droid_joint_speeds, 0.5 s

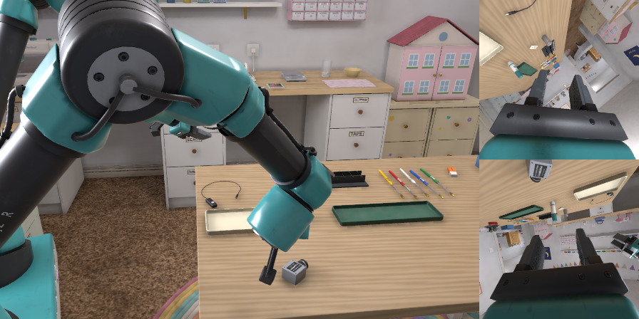R joints 3 30 108 70 30 57, 608 -163 971, 48 68 -56, -82 57 0, 55. L joints -9 19 122 57 -35 64, 584 266 1042, 83 19 -53, 32 62 72, 41. Camera 232 -782 1433, 37 84 -41, 92 -40 0

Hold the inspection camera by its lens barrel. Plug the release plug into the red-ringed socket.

[-0.08, 0.04, -0.12, -0.64, 0.17, -0.01, 0.41, 0.12, 0.16, -0.28, 0.64, 0.12, -1.08, 0.57]
